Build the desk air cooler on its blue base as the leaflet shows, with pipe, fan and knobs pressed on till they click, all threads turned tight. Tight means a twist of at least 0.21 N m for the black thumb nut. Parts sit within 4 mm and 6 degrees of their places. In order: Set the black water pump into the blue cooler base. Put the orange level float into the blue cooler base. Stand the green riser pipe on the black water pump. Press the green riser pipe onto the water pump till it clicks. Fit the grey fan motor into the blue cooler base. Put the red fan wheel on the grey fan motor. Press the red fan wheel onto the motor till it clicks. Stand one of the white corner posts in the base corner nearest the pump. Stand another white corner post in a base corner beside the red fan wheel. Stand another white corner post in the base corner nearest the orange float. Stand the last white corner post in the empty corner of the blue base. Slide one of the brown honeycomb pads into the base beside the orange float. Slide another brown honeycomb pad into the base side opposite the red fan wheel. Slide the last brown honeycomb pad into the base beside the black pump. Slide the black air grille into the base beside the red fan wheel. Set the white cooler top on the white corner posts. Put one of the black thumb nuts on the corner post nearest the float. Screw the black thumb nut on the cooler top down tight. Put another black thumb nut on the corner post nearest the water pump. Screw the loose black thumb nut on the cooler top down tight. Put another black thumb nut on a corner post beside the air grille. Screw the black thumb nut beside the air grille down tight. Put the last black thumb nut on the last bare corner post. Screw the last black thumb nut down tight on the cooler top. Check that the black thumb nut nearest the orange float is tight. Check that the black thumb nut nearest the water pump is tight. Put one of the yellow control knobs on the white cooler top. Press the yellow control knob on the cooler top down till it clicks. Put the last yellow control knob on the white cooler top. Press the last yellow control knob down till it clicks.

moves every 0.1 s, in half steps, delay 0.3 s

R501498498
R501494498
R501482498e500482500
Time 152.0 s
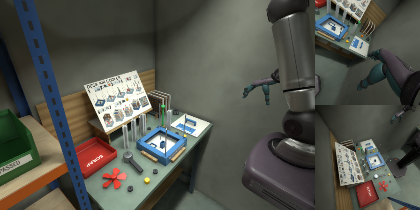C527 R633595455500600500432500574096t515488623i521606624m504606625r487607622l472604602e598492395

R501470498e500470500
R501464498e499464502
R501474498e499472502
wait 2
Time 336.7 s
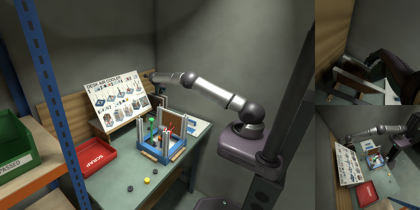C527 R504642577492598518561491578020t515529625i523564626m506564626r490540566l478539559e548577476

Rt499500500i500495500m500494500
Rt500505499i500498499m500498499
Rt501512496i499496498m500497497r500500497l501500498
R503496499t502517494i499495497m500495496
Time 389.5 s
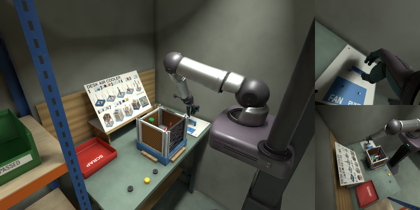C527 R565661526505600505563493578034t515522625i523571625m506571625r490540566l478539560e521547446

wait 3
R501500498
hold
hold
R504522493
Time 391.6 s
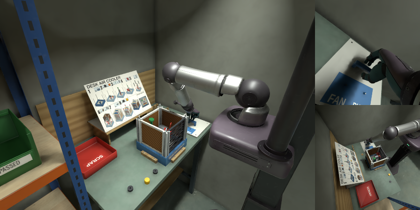C527 R566673524504600506562493578029t515525625i523568625m506568625r490540566l478539560e520557446

Rt500505500i500495500m500495500
Rt500505500i500495500m500495500
Rt500501500i500495500m500495500
Rt500505498i500498499m500498499
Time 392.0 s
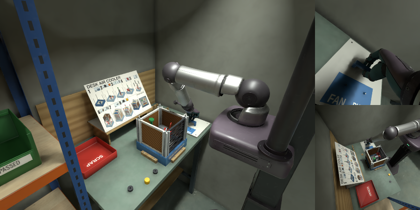C527 R566672524504600506562493578016t515531625i523562626m507562625r490540566l478539560e520557446

Rt501513496i499495498m499495497r500500498l501501498
Rt502521493i498492497m499493496r500500497
Rt502521493i498491497m499491496r500500497l501500497
R501494498t502521493i499490497r500500497l501500497
R501464498m500490496r500500497
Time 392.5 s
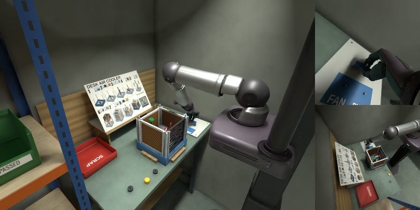C527 R566673524504600506562493578012t515532625i524560625m506560625r490540566l479539559e520557446

R501428498500496500500r500500497l500500498
R501380498500484500500i498490496r500500497l500500498
R501346494500472500500
R498324485500454500500r500501497l500501498
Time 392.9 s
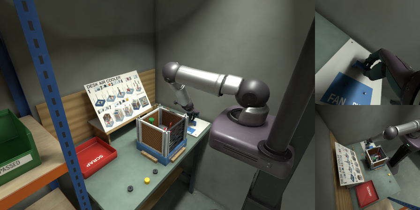C527 R566672524504600506562493578011t515534625i524560626m506560625r490540562l479539556e520557446

R491318473500440500500
R476322459500430500500
R461328446500424500500r500501498l500501498e601310435
R446340432499422502500e611322418
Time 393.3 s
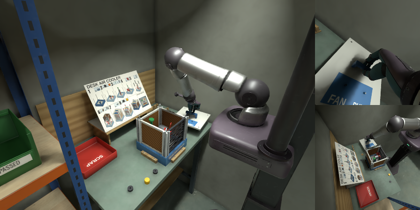C527 R566652524504600506553492585011t515534625i524559625m507560626r490540559l479540553e523537444

R432350419499422502500e624334407
R421362407499424502500m499490495r499502499e636352400
R410374398500426500500e647370400
R399390389500428500500e648394403
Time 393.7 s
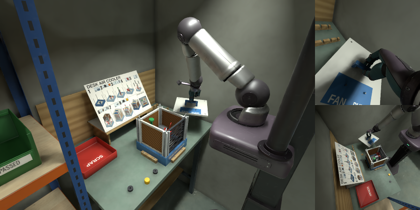C527 R561626517502600507518492598011t515534625i524559625m507560625r490541556l478541551e536508435

R392406381500430500500e646416414
R387424375500432500500e632440426
R385442369500434500500
R383462365500436500500
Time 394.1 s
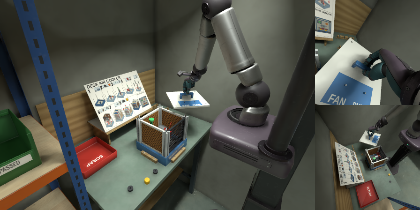C527 R548607503499600507479493598011t515534625i524559625m507560625r490543556l478541551e556487420

R381482362500438500500
R382510363499442502500
R390536370499448502500
R416560400499462502500
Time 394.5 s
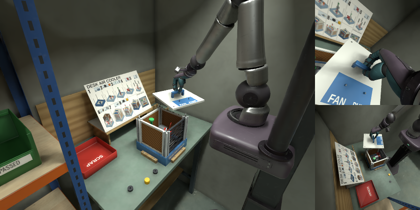C527 R530597484497600506447493584011t515534625i524559625m507560625r490543556l478541551e574479410

R446570434500476500500
R475556468500488500500
R491534488
hold
